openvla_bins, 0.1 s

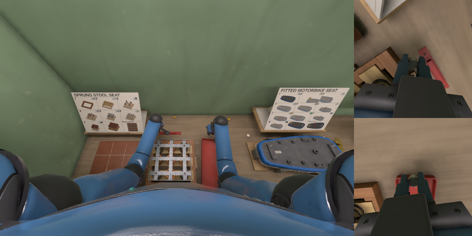R 244 107 938, 0 37 93, 100 -7 3, 20. L -150 102 955, -12 42 90, 68 -62 38, 21. Base. Head 0 58. Camera 947, 0 -53 -85

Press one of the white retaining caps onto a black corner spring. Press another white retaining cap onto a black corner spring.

113 130 116 128 126 124 0 128 128 127 128 128 129 0 128 128 128 128 128
